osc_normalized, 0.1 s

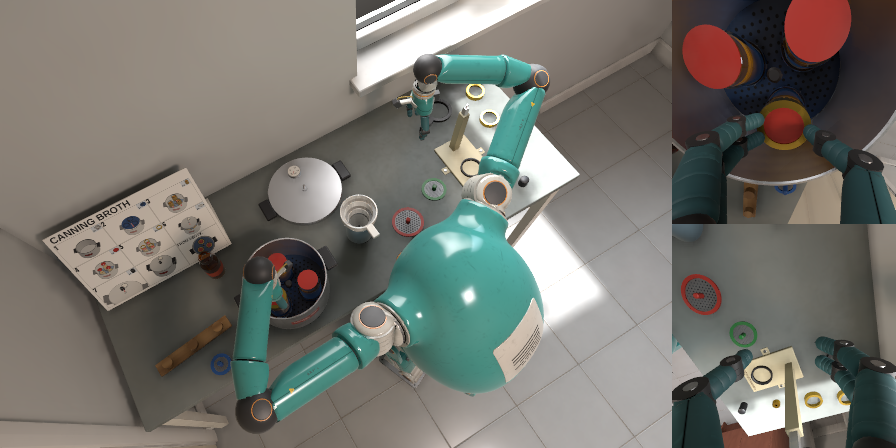R 381 -325 215, 0 0 -100, 81 -59 0, 69, tips 0 -44 145, 12 43 147, -12 43 147. L 370 321 125, 4 0 -100, -99 11 -4, 43, tips 0 30 146, 12 -30 147, -12 -29 147. Base. Camera -45 428 1424, 30 -27 -92, -75 -66 -5

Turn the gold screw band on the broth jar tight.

[0.000, 0.000, 0.000, 0.000, 0.000, 0.000, -0.11, 0.000, 0.000, 0.000, 0.000, 0.000, 0.000, 0.000, 0.000, 0.000, 0.000, 0.000, 0.000, -0.008, -0.002, -0.160, 0.30, 0.000, 0.000, 0.000, 0.000, 0.000, 0.000, 0.000, 0.000, 0.000, 0.000, 0.000, 0.000]
